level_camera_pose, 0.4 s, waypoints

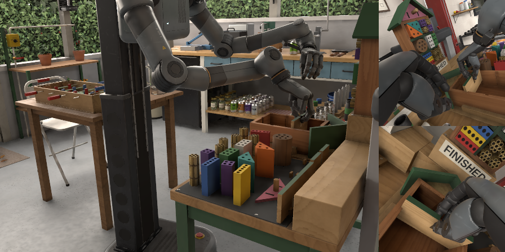R 361 338 1153, 4 100 1, 80 -3 -60, 4, tips 17 38 124, 24 58 124, 6 58 124, -13 40 59. L 438 230 1365, -27 85 -46, -19 42 89, 10, tips 17 -34 123, 25 -60 124, 6 -60 125, -14 -60 121. Base. Camera 441, -1 29 96, 100 3 0
R590584538504600501580497440004t500500500i500500500m500500500r500500500 L610558591473585454481542589010t500500500i500500500m500500500r500500500 B500500500

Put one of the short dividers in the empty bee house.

R590591538504600501580497440000t500507498i500497499m500497499r500501499 Li500500501m500499500
